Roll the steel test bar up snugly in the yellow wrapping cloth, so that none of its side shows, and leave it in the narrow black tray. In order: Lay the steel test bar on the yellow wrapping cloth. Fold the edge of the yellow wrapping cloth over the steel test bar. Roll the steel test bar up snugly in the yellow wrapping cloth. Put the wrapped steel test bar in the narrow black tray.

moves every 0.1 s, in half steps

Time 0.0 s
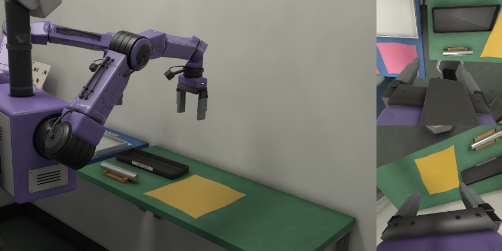C517 R509607636500600500436500577094e466545564 L433615701500600500564500423094e354551676

R500500500500500500496 L500500500500500500496
R498508491500490500500 L502510493500510500500
R496522480500476500494 L508528482500524500494
R491540465500460500500 L513550467500542500500
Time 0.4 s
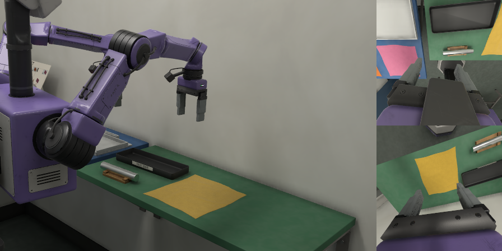C517 R509609634500600500430500572084e466544563 L434618700500600500558500419084e354551676

R487552452500446500494 L518566457500556500494
R486562445500438500500 L521576449500566500500
R485564441500434500494 L522582446500570500494e517538528
R485566441500432500500 L522584446500572500500e521540530
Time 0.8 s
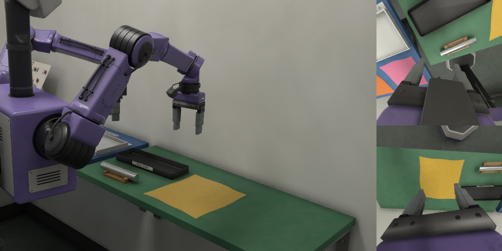C517 R507620625500600500410500543072e468541555 L437630691499600500525500403072e356556680

R485566441500432500494 L522586446499572499494e525542528
R484566442500432500500 L524584446499572499500e530540524
R485566441500432500494 L523584445499572499493e533540522
R485566441500432500500 L523584445500572500500e539540519
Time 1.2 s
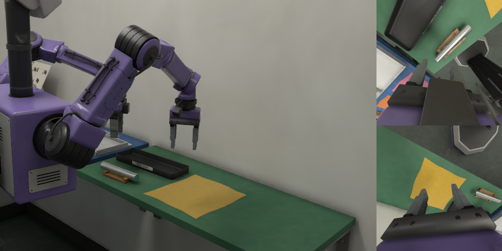C517 R505631615500600500400500505060e473541546 L441644683499600500483500401059e361562684

R485566441500432500494 L523584445501572499495
R484566442500434500500 L523582448501570499500
R484566442500434500494 L520576450499564499500
R484566442500434500500 L515558463499550499500
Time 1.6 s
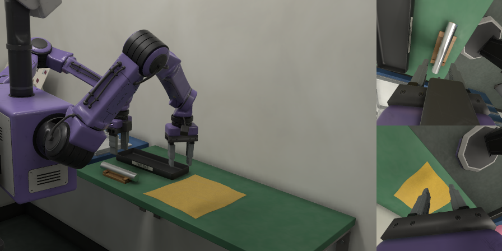C517 R502642606500600500406500467048e479543538 L445658674499600500447500415054e368569687

R485566441500432500493 L508534476
R485566441499432499500e540530454
R485566441499432499495e538532456
R484564442500434500500
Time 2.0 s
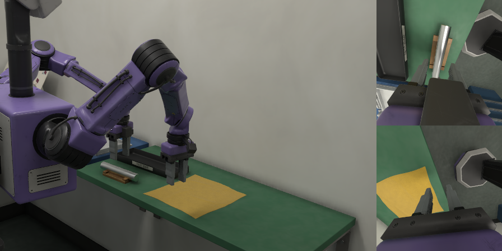C517 R500653596500600500425500433036e485547531 L446661672500600500440500420054e371571687

R486562445499438501500
R488548460500452500500
R493528477
hold
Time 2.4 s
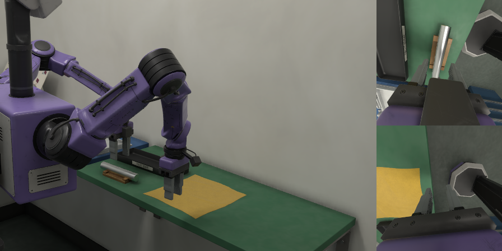C517 R498660590500600501445500417036e489551526 L446661672500600500440500420054e371571687

R499502496
hold
hold
L500524500500502500500
L499550499e512526508
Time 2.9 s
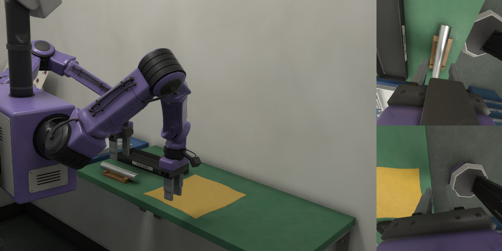C517 R498660589500600500445500416036e489551525 L446661672500600500440500420054e371571687

L499570499e519536510
L499574499
L500570500
L500560500
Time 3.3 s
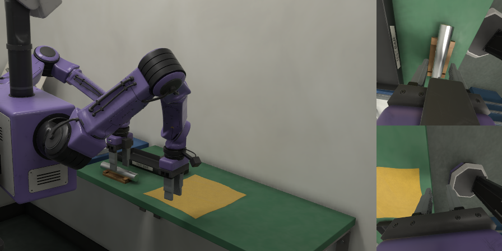C517 R498660590500600500445500417036e489551525 L446673672500600500439500421054e374577688

L500540500
L499520499
hold
hold
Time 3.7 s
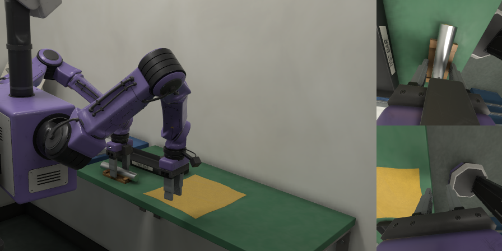C517 R498660590500600500445500417036e489551525 L445678672500600500439500421054e376579689

hold
L500500500500500500460
L500500500500500500460
L500500500500500500461
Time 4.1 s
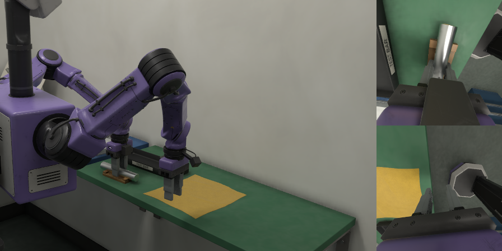C517 R498660590500600500445500417036e489551526 L445678672500600500439500421030e376579689

hold
L500498500
L500486500
L501472499
L510444491e492476494
L524424476501498499500e502468487
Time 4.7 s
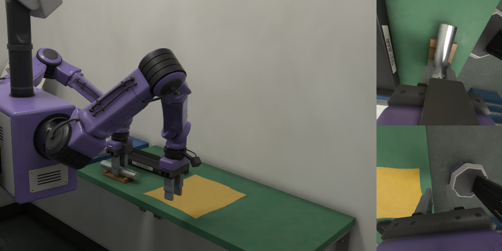C517 R498660590500600500445500417036e489551525 L446675672500600500439500421030e375577688

L547426450500496500500e534470478
L568450429500494500500
L584474414500494500500
L589492408500494500500
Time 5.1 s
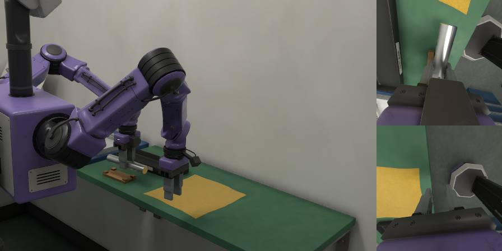C517 R498660590500600500445500417036e489551526 L455667662499600500442500419030e384573684

L591496406501494499500e598508445
L588496406500494497500e593514442
L580496416500494497500
L569494428499494499500
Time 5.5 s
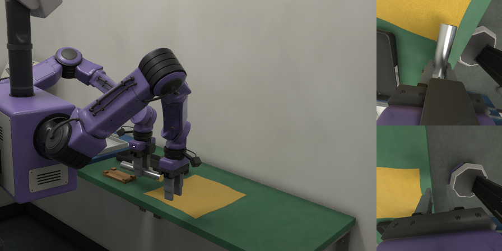C517 R498660590500600500445500417036e489551526 L470668647499600500444500417030e400575674

L545494452
hold
hold
hold
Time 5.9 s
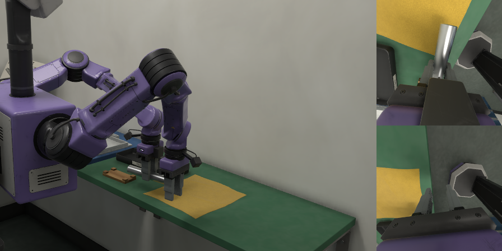C517 R498660590500600500445500417036e489551526 L476668641499600500446500416030e406576669

hold
hold
B503500498
B513500493
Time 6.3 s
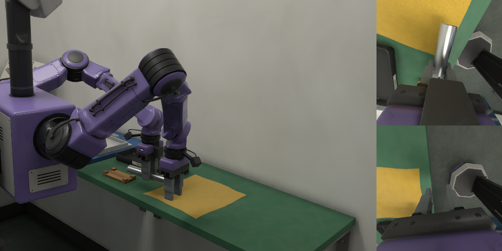C517 R498660590500600500445500417036e489551526 L476668642500600500446500416030e406576669

B528500486
B541499480
L508500503 B551499474
B558498471
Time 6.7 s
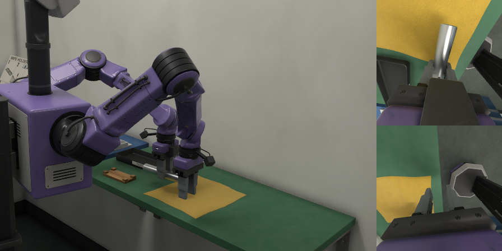C517 R512660593500600500440500420036e499551530 L493668646500600500441500419030e424576678

B561498470
B559498471
B553499474
B545499478
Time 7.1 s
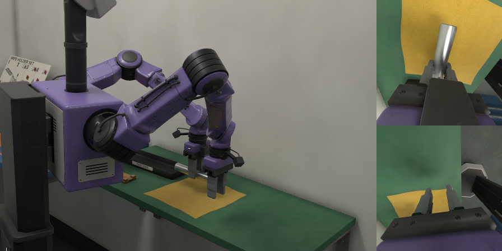C517 R534661597500600500433500425036e516551535 L520668651499600500434499424030e454576689

B533499484
L493490498 B519500491
hold
hold
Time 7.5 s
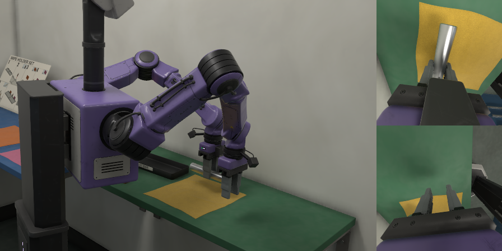C517 R543661598500600500431500427036e522551536 L530668653499600500432499427030e465576692

hold
L500492500
hold
hold
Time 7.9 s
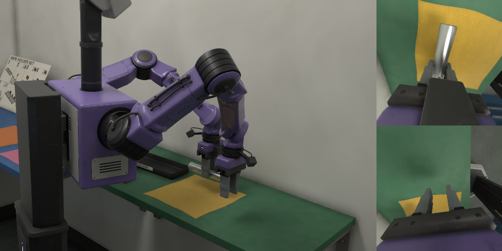C517 R542660598500600500431500427036e522551536 L529668653500600500432500427030e465576692

hold
hold
L485494486
L473496473
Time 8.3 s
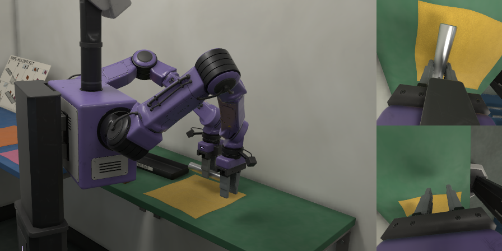C517 R542660598500600500431500427036e522551536 L529668652500600500432500427030e465576692

L452500449
L435500430500502500500e500476484
L421508417
L420518416500502500500
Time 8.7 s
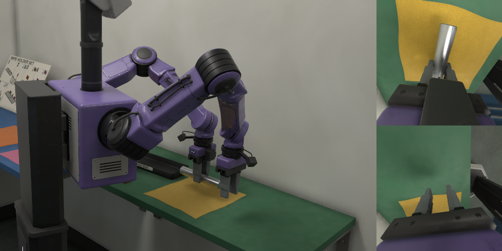C517 R542660598500600500431500427036e522551536 L520669642500600500432500427030e465572690

L436540434500502500500
L457556455e521516473
L477554477e521526481
L489540491e515524492
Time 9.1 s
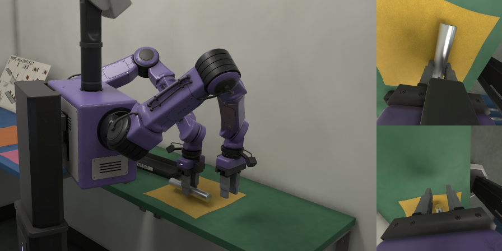C517 R542660598500600500431500427036e522551536 L512678633500600500431500427030e468573685

L495518497
hold
hold
hold
